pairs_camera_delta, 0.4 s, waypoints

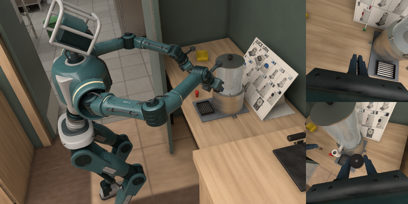R 311 -70 1350, 53 25 81, 72 38 -59, 39. L 253 -171 1652, 64 50 59, 24 60 -77, 4. Base. Camera 1080, -12 -77 -63

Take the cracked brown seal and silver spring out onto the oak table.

R: position x=+0 y=+0 z=+0 grip=-39 | L: position x=-9 y=+14 z=+84 rotation rx=-1.2 ry=-9.0 rz=-7.1 grip=-4 | base forward=+0 left=+0 turn_left=+0.0
